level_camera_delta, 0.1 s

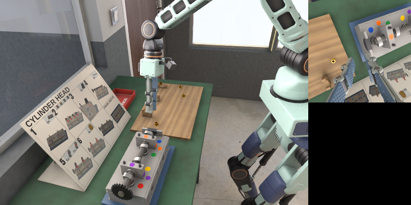R -41 528 757, -9 95 -29, -35 -30 -89, 27. Base. Camera 688, -3 56 83, 100 6 0

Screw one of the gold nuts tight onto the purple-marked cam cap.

R503511522512464507500 B500500500
